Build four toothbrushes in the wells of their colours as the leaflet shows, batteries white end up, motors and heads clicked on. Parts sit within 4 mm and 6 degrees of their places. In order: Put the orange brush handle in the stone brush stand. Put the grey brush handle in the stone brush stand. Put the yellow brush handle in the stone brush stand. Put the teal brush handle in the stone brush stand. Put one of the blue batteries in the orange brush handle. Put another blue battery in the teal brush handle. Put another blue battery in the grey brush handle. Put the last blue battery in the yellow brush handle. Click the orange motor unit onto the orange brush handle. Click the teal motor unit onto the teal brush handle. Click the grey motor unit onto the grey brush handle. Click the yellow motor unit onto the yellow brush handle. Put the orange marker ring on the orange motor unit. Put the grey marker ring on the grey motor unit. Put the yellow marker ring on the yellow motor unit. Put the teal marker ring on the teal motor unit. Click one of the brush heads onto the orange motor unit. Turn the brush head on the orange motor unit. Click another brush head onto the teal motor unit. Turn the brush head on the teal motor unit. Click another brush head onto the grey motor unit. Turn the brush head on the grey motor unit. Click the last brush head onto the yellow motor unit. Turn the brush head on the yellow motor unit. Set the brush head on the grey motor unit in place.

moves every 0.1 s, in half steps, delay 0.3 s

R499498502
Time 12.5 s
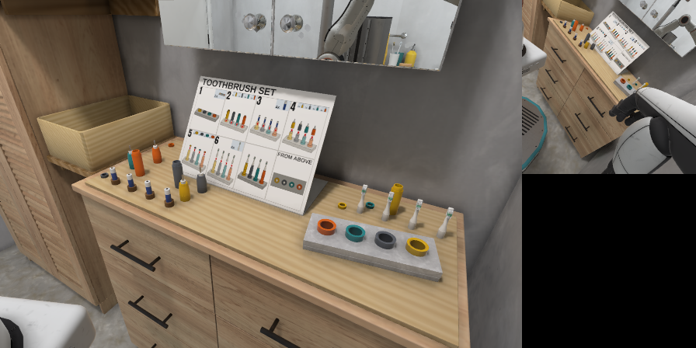C529 R514560248500600500510500600136t521485675i530648677m506649678r482650673l460647646e437471275

hold
Ri501500500m501500500r500485502l500497502
Ri503500500m502500500r501441491l502469509
Rm503500500r502416458l509424494
Ri503501500r503428424l511413455
Rr501467433l506445432
Rr501494464l502484451
Rl501501481
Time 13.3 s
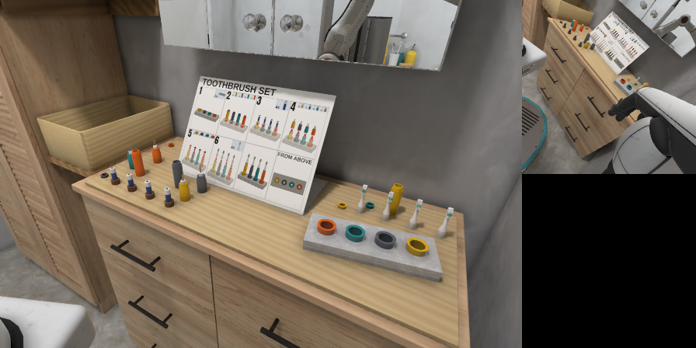C529 R514560248500600500510500600136t521485675i533648677m508649678r484574648l466590650e437471275

Ri500499500r501500497l501501494
R496500516t500506502i500494501m500494500l501501495
R492500533500498502500t500511502i500489501m500488500l500501496
R488500559503498503500t500511501i500493499m500488500
R484500586505498505500t500511500i500496498m500488500
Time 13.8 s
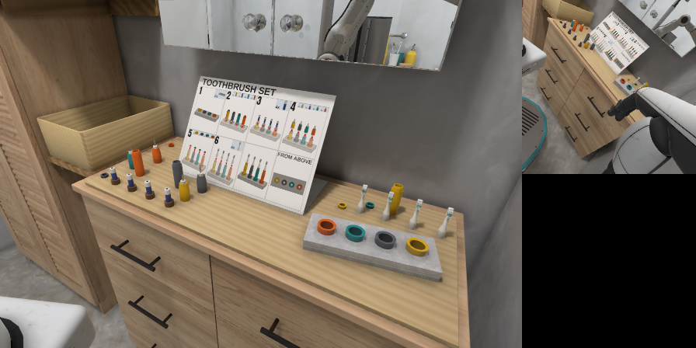C529 R514560248500600500510500600136t521484675i534645678m509649678r486557594l470555588e437471275

R481500604507496504500t500509499i500495498m500488500
R480500608507496504500t500511500i500489500m500488500
R478500609507498504500t500512500i500488500m500488500
R476500611507496504500t500512500i500487500m500488500
R476500611509496502500t500511500i500488500m500488500
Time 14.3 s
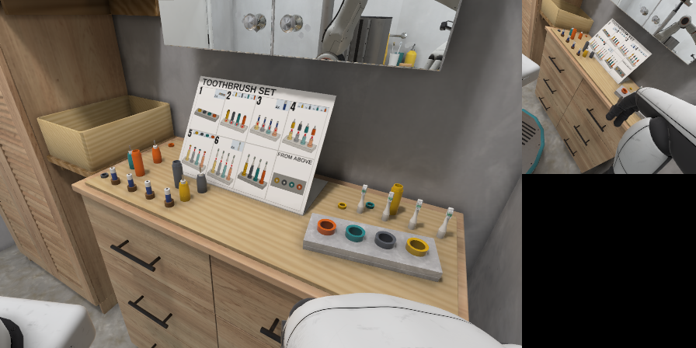C529 R511561269496600504507497600107t522502677i533632678m509629678r486557593l469555585e432468282

R476500611509498502500t500510500i500488500m500488500
R473500608509498504500t500510500i500488500m500488500
R473500608511496503500t500510500i500488500m500489500
R473502608511498501500t500509500i500495500m500495500
R471502608511498501500t500508500i500495500m500496500
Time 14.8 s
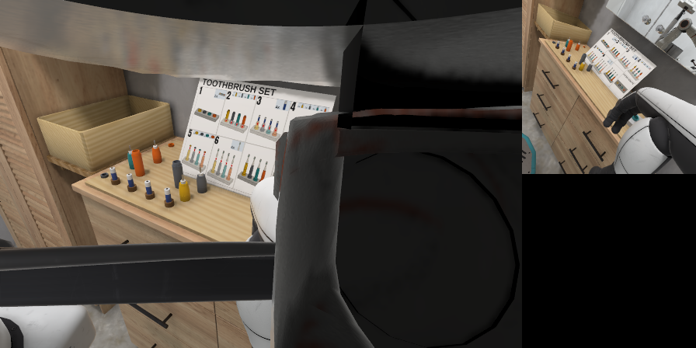C529 R505561298493599508505492600071t522519677i533612678m509610678r486557593l469555585e423465291

R469502607511498503500t500502500m500497500l501500499
R469502609511498503500t500509498i500492499m500493498r500501497l501501496
R469504607511498503500t500500499i500499500m500499500r500500501l501500500
R469502607511498503500t500508499i500496499m500498499r500500499l500500499
R466504605511498503500t500498501i500503500m500504501r500500502l500499502
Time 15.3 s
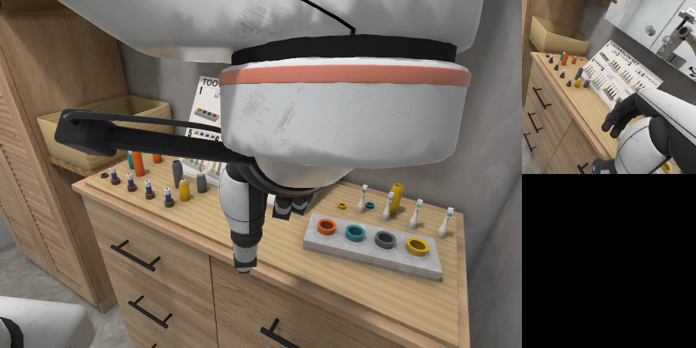C529 R497562327489598515502485599050t522530677i533601678m508600678r486557593l470555585e416463295

R465502608511498503500
R464502604511498503500i500503501
R462502604511500503500
R459502601513500501500
R456500604513500501500
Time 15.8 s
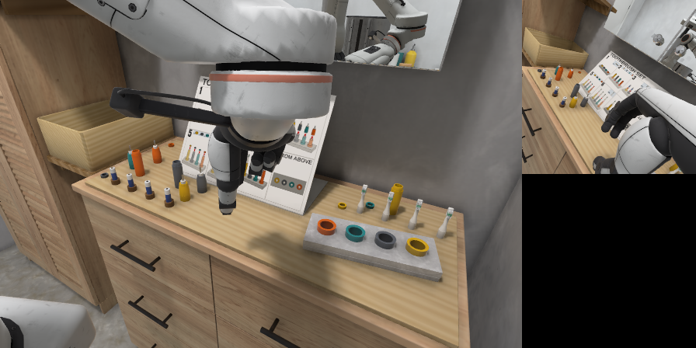C529 R489563356485597521500479598046t522533676i533600677m509601678r486557593l470555585e412463297

R455496600511500501500
R451496601511500503500
R449496599513502501500
R446494596513504501500
R442490591512504499500
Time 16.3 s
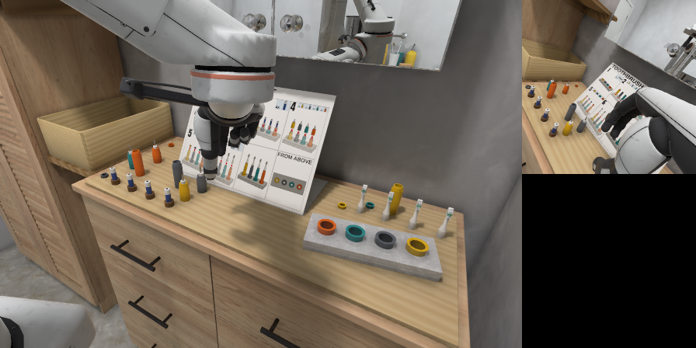C529 R477564384483595528499472596048t522532676i533601678m509601678r486557594l470555585e412463298

R438488590512504499500
R432488589512504499500
R430488583512506499500
R425488579510508498500
R420490576508508498500
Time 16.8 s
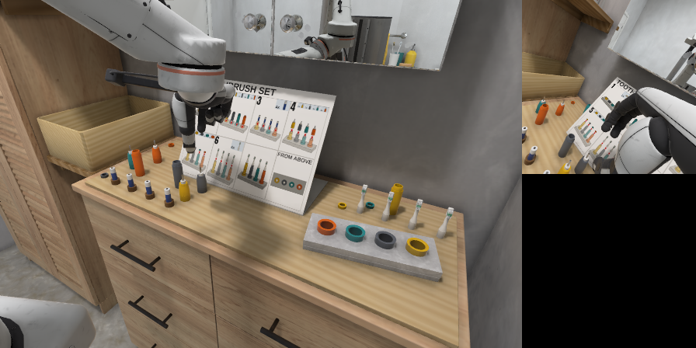C529 R462562410484592535502465593048t522532676i533601678m509601678r486557594l470555585e411463298

R417492570506510499500
R417498562501512498500
R420504553497512497500
R426510543495514497500
R434516531491514496500
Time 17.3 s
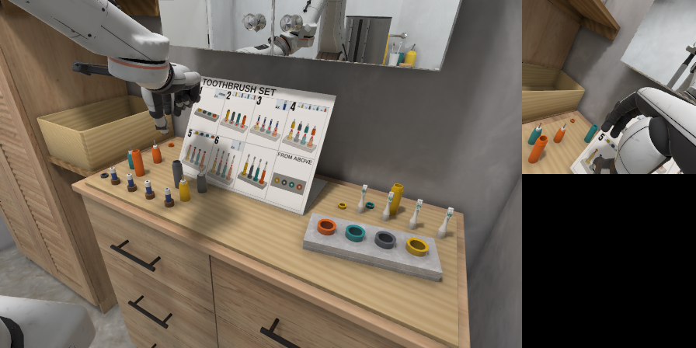C529 R441560431488591540508461592048t522532676i533601678m509601678r486557594l470555585e409463298

R440520523486514495500
R450522523486516493500
R455524519484518494500
R463526516483518496500
R466528513479520497500
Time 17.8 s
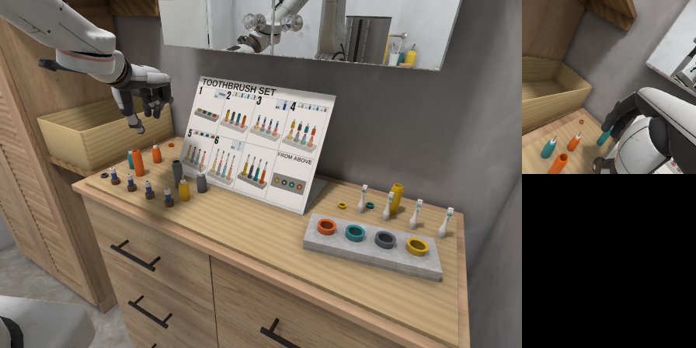C529 R424566441497595532519470593048t522532676i533601678m509601678r486557594l470555585e409463301

R470534512477522498500
R476536510476524502500
R482536509479524505500
R485530508481518507500
R491520504487510505500
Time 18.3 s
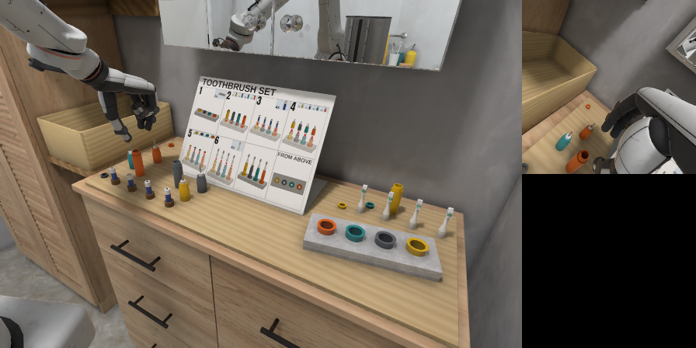C529 R415575444504599512537487592048t522532676i533601678m509601678r486557594l470555585e408465312

R496508501495504503500
hold
hold
hold
hold
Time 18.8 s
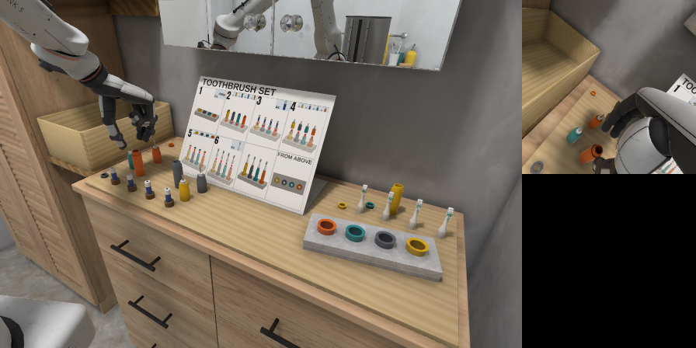C529 R411581445500600499548501588048t522532676i533601678m509601678r486557594l470555585e406467324

hold
R503496497
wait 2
Rt500501500i500499500
R499508496t500505500i500494500m500495500
R499518494502500500500
R499534496t500505500i500494500m500495500
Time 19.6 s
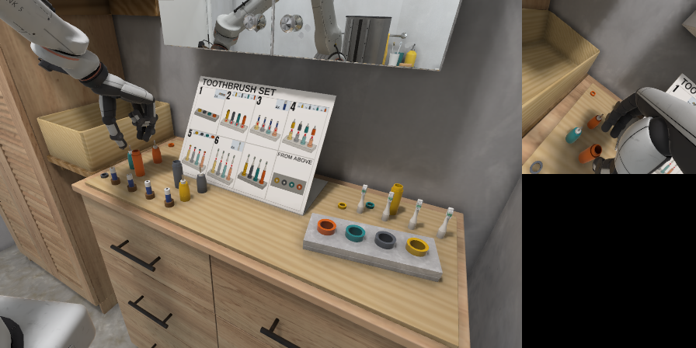C529 R412581445500600500548500588048t522532676i533601678m509601678r486557594l470555585e407467323

R500544498t500504500i500494500m500495500
R500550498i500494500m500495500
R501544498t500503500i500494500m500495500
R501528498t499504500i500494500m500495500
Rt499504500i500494500m500495500
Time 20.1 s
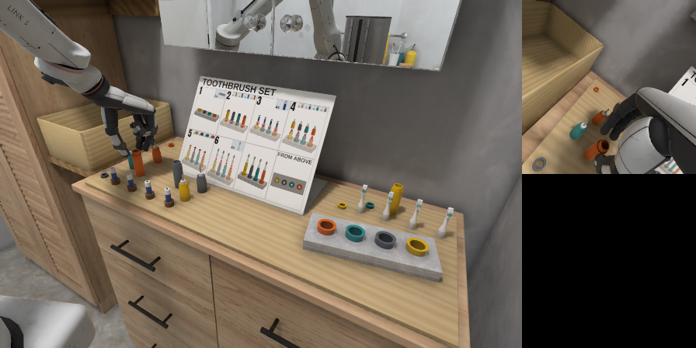C529 R411589445500600500548500588033t522539677i534592678m508594678r486557594l470555585e406468326

Rt500504500i500494500m501495500
Rt500504500i500494500m501495500
Rt501500500i500498499m500495500
Rt500503499i500497499m500499499
Rt501509497i499496498m499498498r500500498l501501498
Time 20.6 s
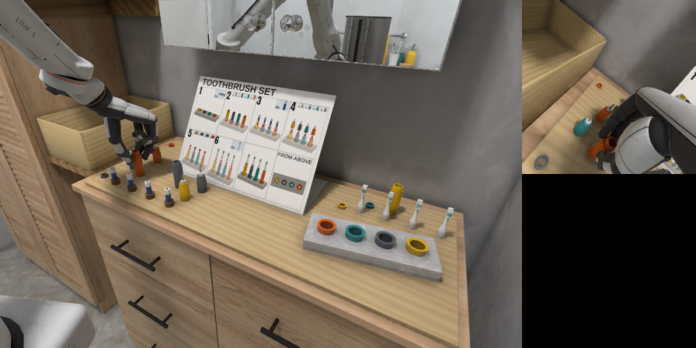C529 R411594445500600500548500588021t521543677i534584679m509587678r486557594l470555585e406470330

Rt501513497i499495499m500497498r500500496l501501496
R501496498t501510498m500497499r500500496
R501484498r500500496l501501496
R501468498i499494498m500496498r500500496l501501496
R505450497r500501496
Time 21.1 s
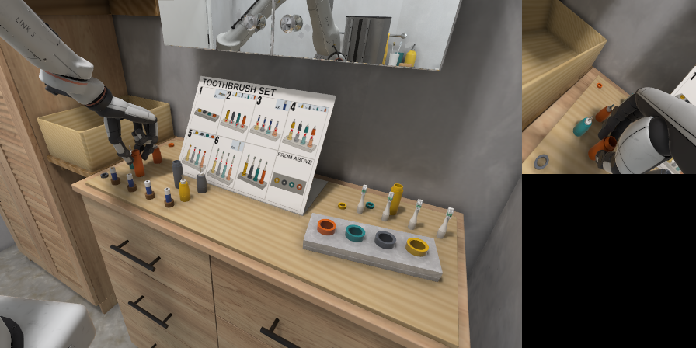C529 R411594445500600500548500588018t522545676i534583678m509586678r486557591l470556582e406470329

R513438493m499495498r500501496l500501497
R533428485500498500500t501510497r500501496l500501497
R554422478r500501496l500501497
R575434471500496500500t501512497i499494498m500495498r499501496l500501497
R589454468l500501497
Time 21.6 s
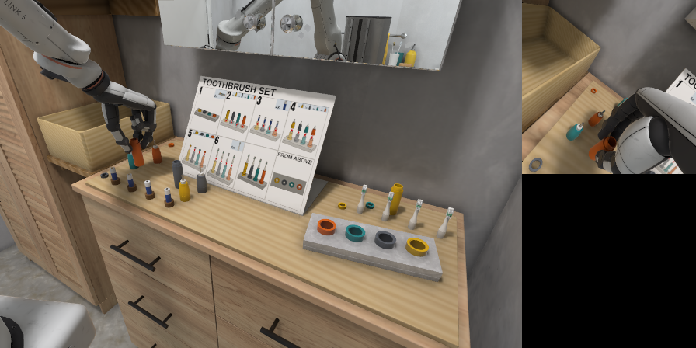C529 R413583444501600501548499588018t521545677i534582678m509586677r486558585l470558577e407468324

R598470463498496500500r499502498
R598480463
R602488462500496498500
R601492460500496498500
R599496459500496498500
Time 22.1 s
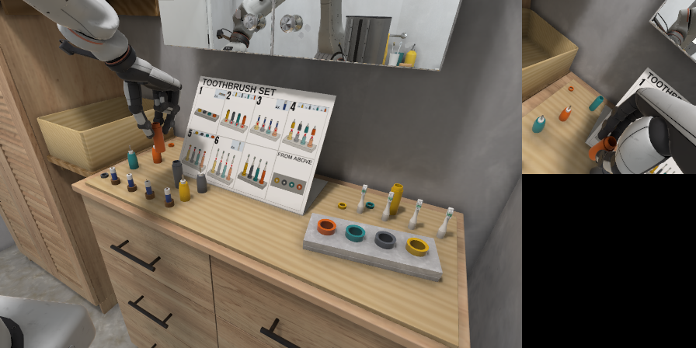C529 R438569435500600500545500589017t521545676i534582678m509586677r486560580l469559572e411464309

R601498460
R601504460500496498500
R599506461
R598510461500496500500
R599510459
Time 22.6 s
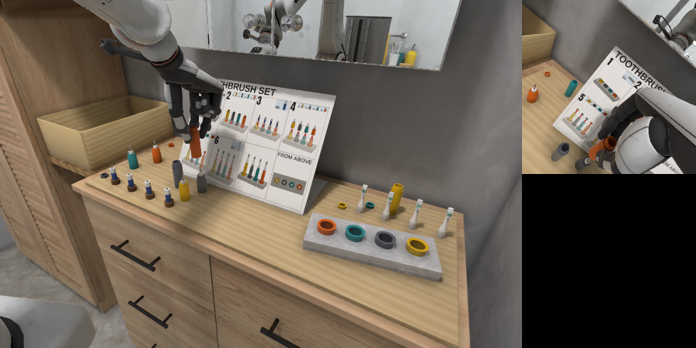C529 R462568425500600501542499591017t521545676i534582678m509586677r486560580l469559572e413464306

R597512457500496498500
R596512455
R594512454500496498500
R593510450
R591510444500496498500
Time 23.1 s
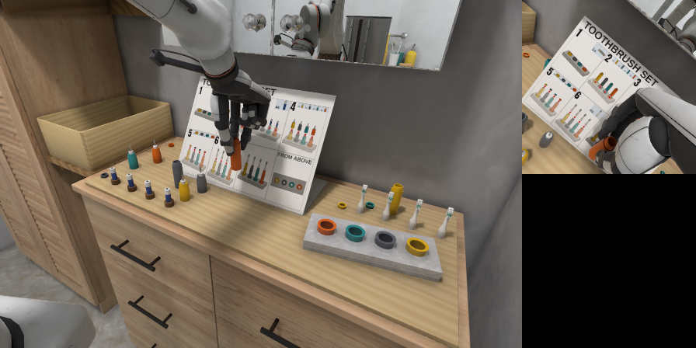C529 R491572413500600501538499592017t521545676i534582678m509586677r486560580l469559572e421465310

R588510441
R583510438500498498500
R582508432498496499500
R579508429
R575512430500498498500
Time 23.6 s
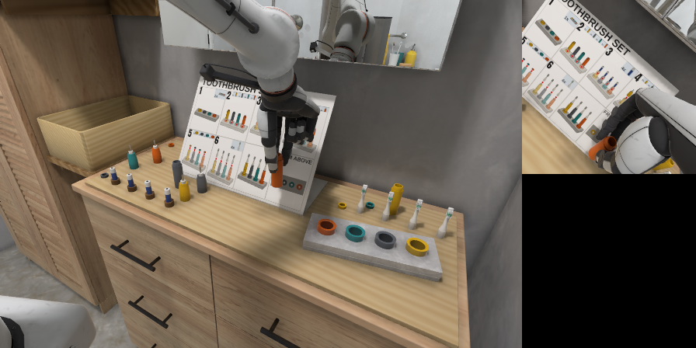C529 R516575398500600501535499594017t521545676i534582678m509586677r486560580l469559572e431468312

R566516436500498500500
R560522442500498500500
R540524461
R519524479
R506514492
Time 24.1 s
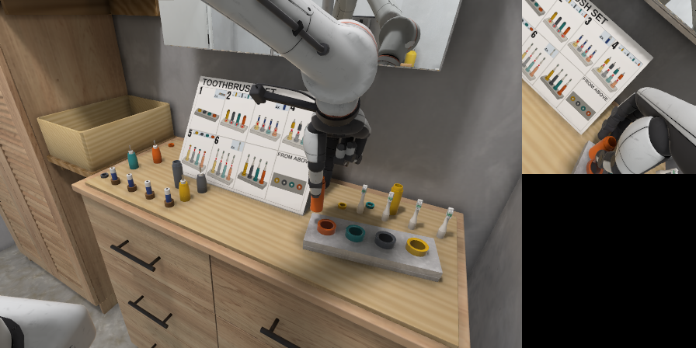C529 R534578381500600501533499595017t521545676i534582678m509586677r486560580l469559572e441470311

hold
Ri498493498r500501499
hold
hold
hold
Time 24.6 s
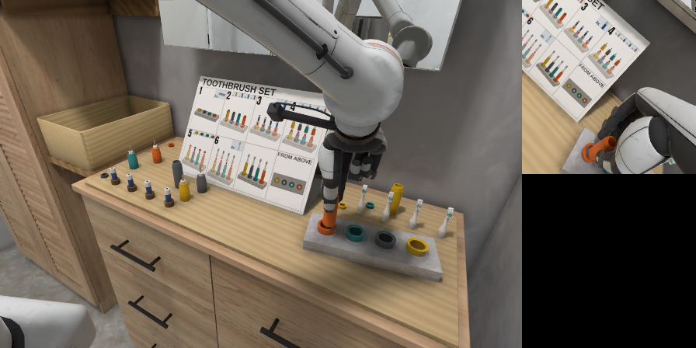C529 R539582377500600501532499595017t521545676i534582678m509586677r486560580l469559572e446473311

R494498500
hold
hold
R498498500
hold
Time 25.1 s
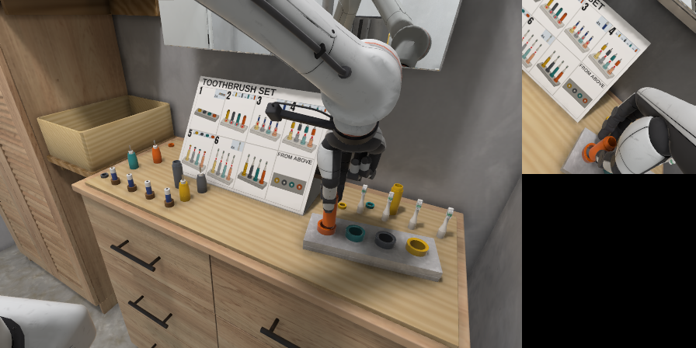C529 R538582377500600501533499595018t521545676i534582679m509586677r486561579l469559572e446473311

hold
R498498500500498502500
R499498502502498508500
R500500502502500510500
R500504500
R498506500
R496510499
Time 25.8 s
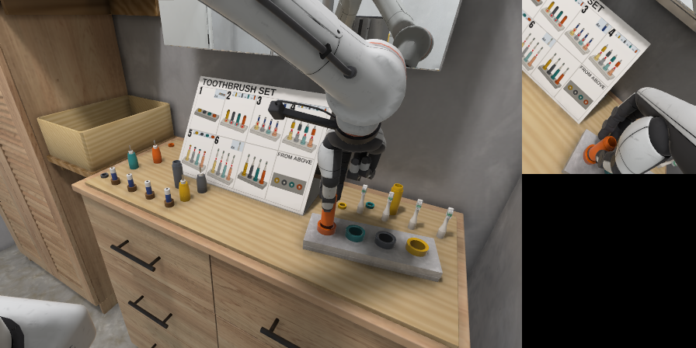C529 R538583378496600502532500595018t521545676i534582679m509586677r486561579l469559572e448474311

R498510499
R498508499
R498508499
R498510499
R498508500
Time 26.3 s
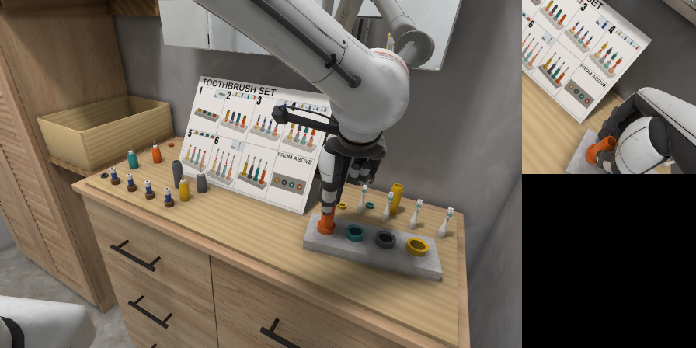C529 R538585378495600502532500595018t521545676i534582679m509585677r486561579l469559572e449474312

R498508499
R498508499
R498508499
R498508499
R498508499
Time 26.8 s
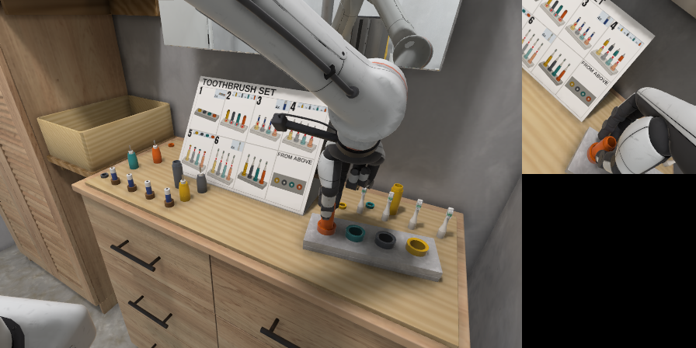C529 R538588378495600502532500595018t521545676i534582678m509585677r486561579l469559572e450475312

R498508499t500512497m500496499
hold
hold
hold
Rt501506498i499496498m500497499
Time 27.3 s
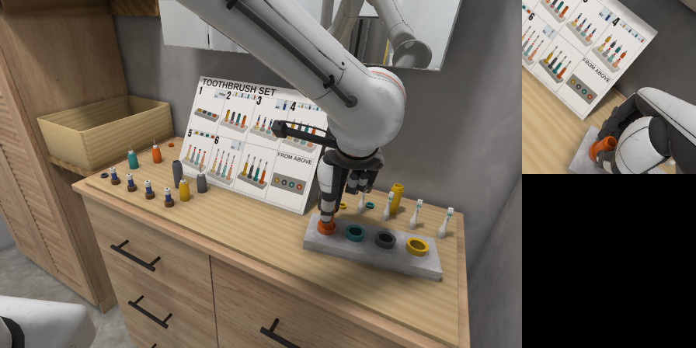C529 R538590378496600502532499595018t521545676i534582678m509586678r486561579l469559572e451476312

Rt500501500i500499500m500499500
Rt500499500i500501500m500501500
Rt500499500i500502500m500502500
Rt500498500i500502500m500503500
R498498500t500498500i500503500m500503500
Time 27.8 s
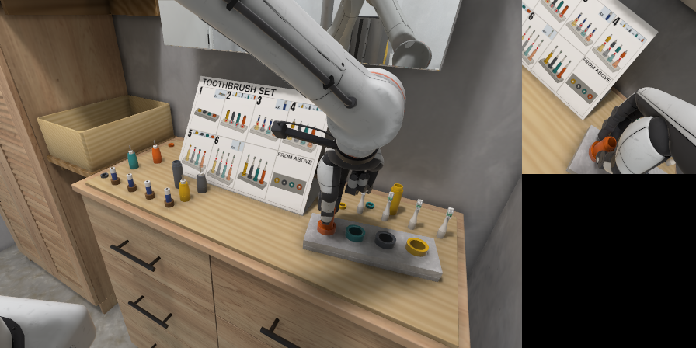C529 R538590378496600502532499595020t520543677i534583679m509587678r486561579l469559572e451476312

Rt501493500i500511500m500507500r500498503l500499502
Rt501488500i500516500m500512500r500497509l501497508
Rt501490500i500514500r500499507l500499506
Rt501495500r500499504l500499503
Rr500500503l501498504
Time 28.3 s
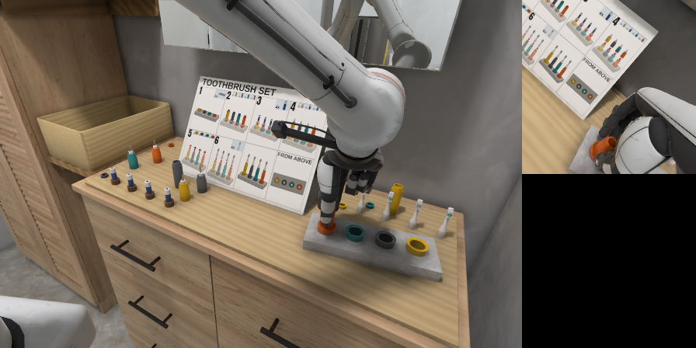C529 R538590378495600502532500595031t520539677i534590678m509593678r486559581l469559573e451476312

Rl502498505
R498492499t500501500r500500503l501498504
R498482499r500500503l501500502
R498464499r500500503l500501502
R498446500r500500503
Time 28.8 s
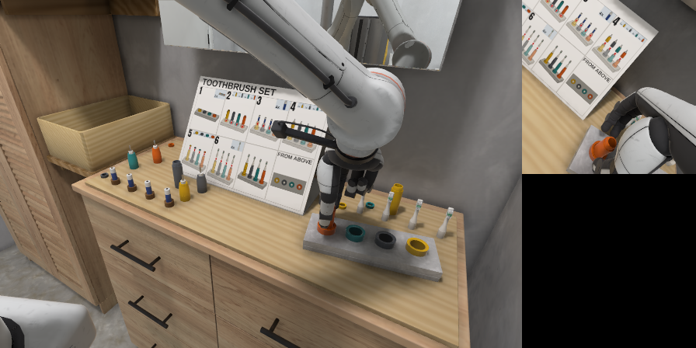C529 R538590378495600502532500595049t521531677i534601679m509601678r486558590l470555582e451476312

R491432504r500499502
R474428513500496500500
R451438525500492500500
R425462539500490500500
R410486545500490500500
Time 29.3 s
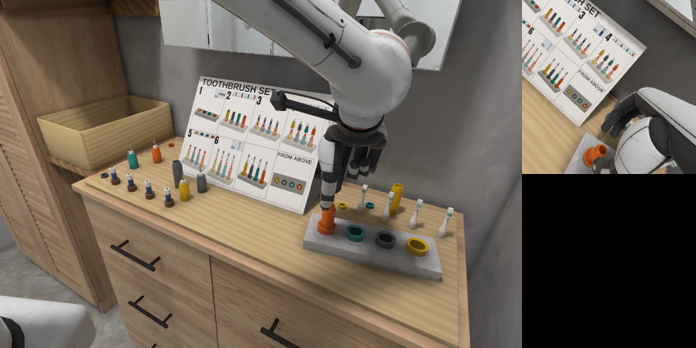C529 R537578378496600502532499595048t521532677i534601679m509601678r486557594l470556585e447473311

R405498548500488498500
R405502548500488498500
R405504550500488500500
R405504550500486500500
R407504548500486500500
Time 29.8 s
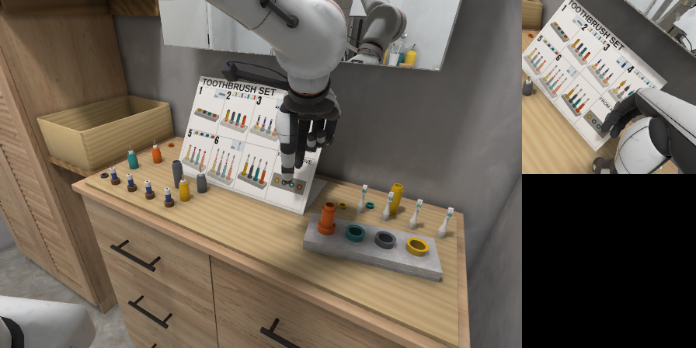C529 R516571390498600501522499597048t521532677i534601679m509601678r486557594l470556585e433468310

R407504548500486500500
R405506548500486500500
R405504548502486500500
R407504548502486500500
R407504548502486500500
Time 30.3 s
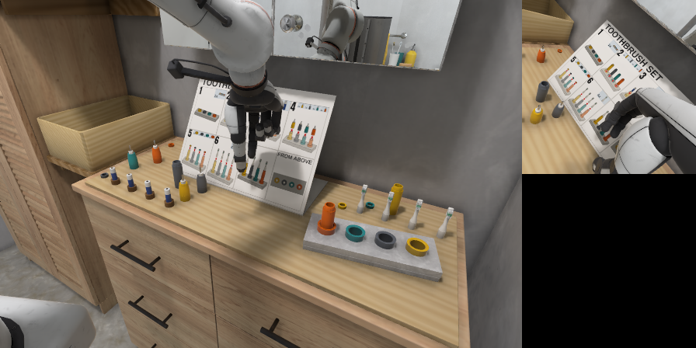C529 R490573404499600500510500600048t521532677i534601679m509601678r486557594l470556585e423465309

R405506550500486500500
R407506548500488500500
R407506548502488501500
R410510545502490501500
R421522540502492500500
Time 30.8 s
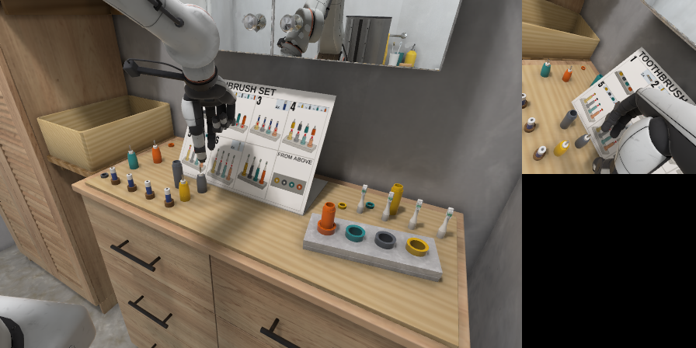C529 R465574418501600499497501600048t521532677i534601679m509601678r486557594l470556585e418465309

R442530531502494501500
R467532516502496501500
R487524505
R498510500
hold
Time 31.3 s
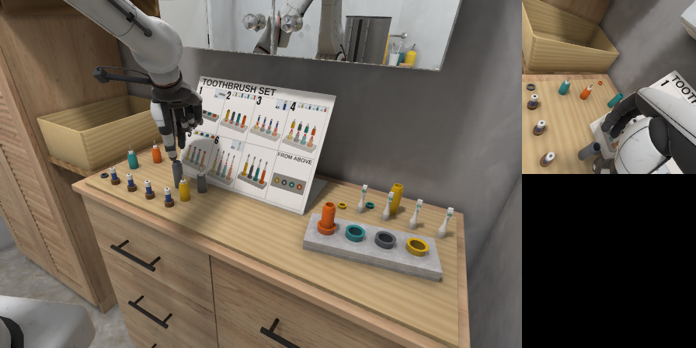C529 R445580429501600499489501599048t521532677i534601679m509601678r486557594l470556585e416465314

hold
hold
hold
hold
R501498498
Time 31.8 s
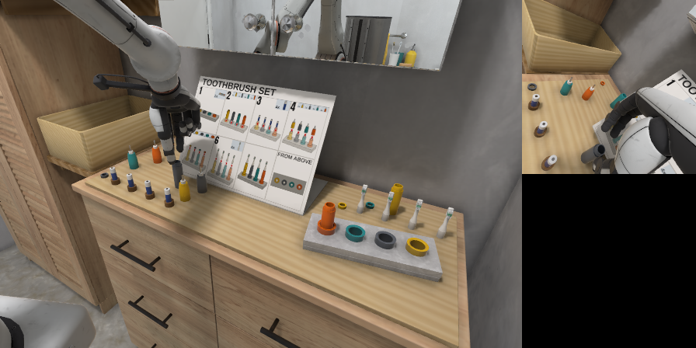C529 R444582429501600500489500599048t521532677i534601679m509601678r486557594l470556585e417466316

R503498497
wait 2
R500500498
Rt500502500i500496500m500497500
R501508498t500505500i500493500m500495500
R501518498m500495500
R501530498t500505500i500493500m500495500
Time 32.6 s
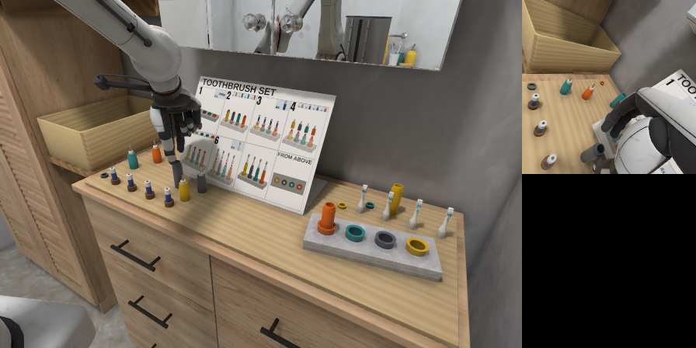C529 R445583429501600500489500599047t521532677i534600679m509601678r486557594l470556585e417466316

R500536498t500504500i500493500m500495500
R500540500t500504500i500493500m500495500
R500540500t500504500i500493499m500495500
R501526498t500505500i500493499m500495500
Rt500505500i500494500m500495500
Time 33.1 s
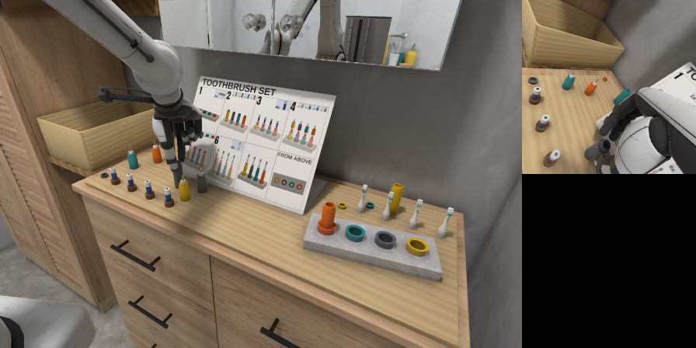C529 R445591429501600500489500599030t522539677i534589679m509592678r486557594l470556585e419467320

R500498498t499505500i500495500m500495500
Rt499500500i499500500m500495500
R500500498t500503499i499498499m500499499
Rt501508498i499496499m500498499r500501498l500500498
Rt501512497i499494499m500497498r500500496l501500496
